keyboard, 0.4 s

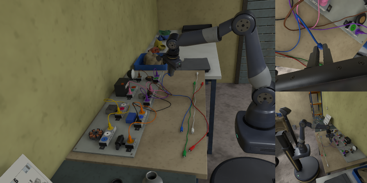R 140 547 1240, -7 95 32, -56 -30 77, 12. Base. Camera 684, -5 46 88, 99 11 0

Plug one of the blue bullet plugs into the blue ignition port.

> a45 r4 s76 k7 e8 j10 x12
